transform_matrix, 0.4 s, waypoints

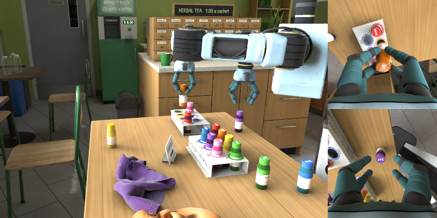R 242 -24 137, 0 0 -100, -91 -42 0, 46, tips 19 -31 131, 19 31 131, -19 31 131, -19 -32 131. L 465 72 169, 0 1 -100, 90 43 0, 6, tips 19 12 130, 19 -11 130, -19 -9 130, -19 12 130. Base. Camera -8 1095 436, 46 -84 -29, -87 -49 0
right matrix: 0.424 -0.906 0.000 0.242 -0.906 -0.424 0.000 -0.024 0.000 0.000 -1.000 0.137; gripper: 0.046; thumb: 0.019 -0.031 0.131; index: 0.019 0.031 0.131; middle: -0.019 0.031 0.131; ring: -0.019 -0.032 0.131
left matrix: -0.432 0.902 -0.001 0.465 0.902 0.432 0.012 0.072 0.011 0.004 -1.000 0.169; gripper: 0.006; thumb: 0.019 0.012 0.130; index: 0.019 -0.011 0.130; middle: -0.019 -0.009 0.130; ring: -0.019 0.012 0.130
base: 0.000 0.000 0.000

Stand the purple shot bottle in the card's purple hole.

right matrix: 0.431 -0.902 -0.002 0.242 -0.902 -0.431 0.001 -0.024 -0.002 0.002 -1.000 0.137; thumb: 0.018 -0.032 0.131; index: 0.019 0.032 0.131; middle: -0.019 0.032 0.131; ring: -0.019 -0.031 0.131
left matrix: -0.442 0.897 -0.002 0.463 0.897 0.442 0.004 0.063 0.005 0.000 -1.000 0.167; gripper: 0.000; thumb: 0.018 0.006 0.128; index: 0.019 0.000 0.126; middle: -0.019 0.001 0.125; ring: -0.019 0.001 0.125
base: 0.001 0.000 0.000
